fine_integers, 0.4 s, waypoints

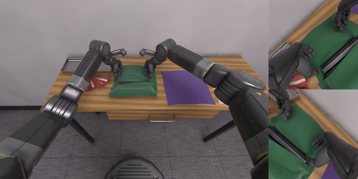R 599 -82 855, -30 11 -95, 93 24 -27, 46, tips 15 16 124, 21 78 125, 4 77 125, -13 78 122, -28 80 110. L 598 93 855, -30 -12 -95, -94 23 27, 46, tips 15 -16 124, 21 -77 125, 4 -78 125, -12 -78 121, -27 -80 110. Base. Head 0 50. Camera 90 0 1378, 61 0 -79, 0 -100 0
59915,-8211,85480,-17596,-22104,1510,4615,1484,1623,12423,2054,7761,12481,429,7716,12544,-1267,7766,12178,-2761,7963,10970,59844,9292,85502,17739,-21969,-1460,4632,1476,-1617,12426,2086,-7743,12540,423,-7756,12529,-1215,-7805,12149,-2743,-7970,10969,0,0,0,2,8720

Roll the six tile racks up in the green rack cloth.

60022,-8117,86380,-17624,-22124,1484,5807,1484,1023,12423,2054,8311,12581,429,8316,12544,-1267,8366,12178,-2761,8563,10970,60002,9270,86455,17748,-21973,-1455,5812,1476,-1067,12426,2086,-8293,12540,423,-8306,12529,-1215,-8355,12149,-2743,-8570,10869,46,-4,0,10,8717
